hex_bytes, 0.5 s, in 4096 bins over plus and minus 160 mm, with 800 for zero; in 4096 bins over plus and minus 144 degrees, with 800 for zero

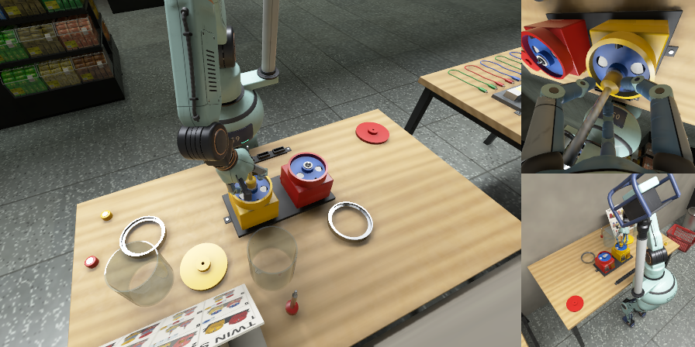R -49 543 455, 28 88 38, -96 23 17, 43, tips 0 -30 147, 25 15 147, -26 15 147. Base. Camera 718, -2 76 65, 100 3 0

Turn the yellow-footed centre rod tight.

82580D8558027FF7FBB2F800800800800800800800800800800800800
